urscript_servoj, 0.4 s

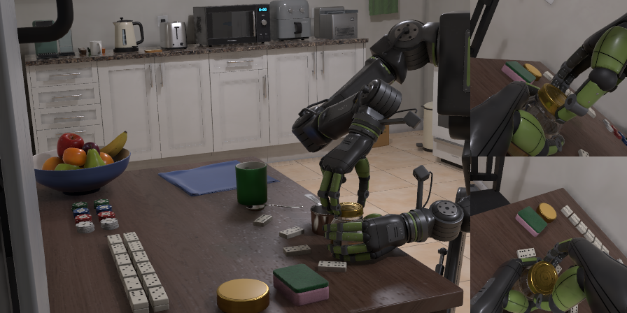R joints 43 37 -43 112 21 -104 70, 507 -229 103, 0 1 -100, 87 -50 0, 52, tips 15 12 124, 24 79 126, 6 78 125, -10 43 55, -22 42 51. L joints 30 -10 -51 56 134 -5 -39, 512 -258 47, 2 -98 -19, -99 1 -11, 34, tips 17 -13 123, 25 -66 124, 10 -58 127, -12 -67 121, -27 -75 109. Torso joints 367. Camera 1690 158 507, -86 -46 -24, -46 89 -4
servoj([0.7469, 0.6407, -0.7557, 1.9506, 0.3668, -1.8169, 1.2267]) # right
rq_move(117) # right
set_thumb([0.015, 0.012, 0.124]) # right
set_index([0.024, 0.079, 0.126]) # right
set_middle([0.006, 0.078, 0.125]) # right
set_ring([-0.010, 0.043, 0.055]) # right
set_little([-0.022, 0.042, 0.051]) # right
servoj([0.5273, -0.1788, -0.8964, 0.9722, 2.3376, -0.0850, -0.6802]) # left
rq_move(164) # left
set_thumb([0.017, -0.013, 0.123]) # left
set_index([0.025, -0.066, 0.124]) # left
set_middle([0.010, -0.058, 0.127]) # left
set_ring([-0.012, -0.067, 0.121]) # left
set_little([-0.027, -0.075, 0.109]) # left
set_torso([0.367])

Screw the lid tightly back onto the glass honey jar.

servoj([0.7549, 0.6122, -0.7604, 1.9309, 0.3432, -1.8717, 1.2716]) # right
rq_move(158) # right
set_thumb([0.018, 0.033, 0.121]) # right
set_index([0.023, 0.068, 0.124]) # right
set_middle([0.006, 0.067, 0.122]) # right
set_ring([-0.011, 0.042, 0.056]) # right
servoj([0.5339, -0.1760, -0.9065, 0.9731, 2.3381, -0.0777, -0.6764]) # left
rq_move(204) # left
set_thumb([0.019, -0.056, 0.111]) # left
set_index([0.020, -0.041, 0.116]) # left
set_middle([0.005, -0.040, 0.118]) # left
set_ring([-0.012, -0.063, 0.120]) # left
set_little([-0.028, -0.071, 0.109]) # left
